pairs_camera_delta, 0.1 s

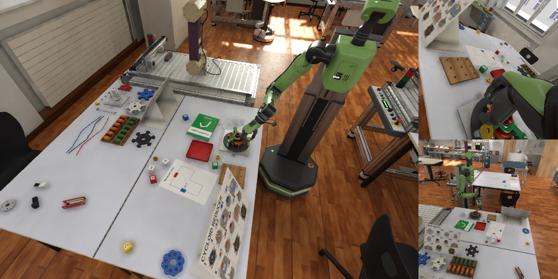R 246 1 1291, -3 68 73, -94 24 -25, 36, tips 15 22 124, 23 72 125, 7 72 126, -10 40 66. Base. Camera 1789, 3 -67 -74

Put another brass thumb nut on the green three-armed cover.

position x=-2 y=+3 z=-2 rotation rx=+0.8 ry=-1.3 rz=-0.7 grip=-1 thumb thumb_x=-1 thumb_y=-1 thumb_z=+0 index index_x=+0 index_y=+0 index_z=+1 middle middle_x=+0 middle_y=+0 middle_z=+0 ring ring_x=+0 ring_y=+0 ring_z=+0 | base forward=+0 left=+0 turn_left=+0.0
